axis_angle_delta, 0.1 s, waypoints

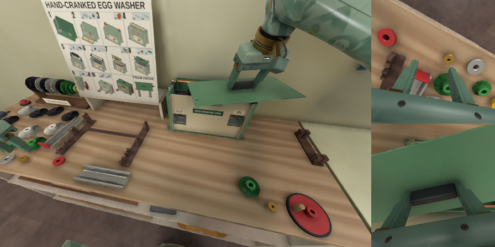R 602 -96 262, 29 10 -95, -33 95 0, 75. L 331 656 78, 2 -1 -100, -25 97 -1, 52. Base. Head 11 45. Camera 200 16 455, 69 13 -71, 19 -98 0

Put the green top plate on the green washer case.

right position: 5.1 7.8 0.1; rotation: 0.04 -0.13 -0.99 15.0; gripper: 6.4
left position: -1.1 2.9 -0.8; rotation: 0.37 0.79 0.50 1.2
base: 0.0 0.0 0.0
head: -0.2 0.1
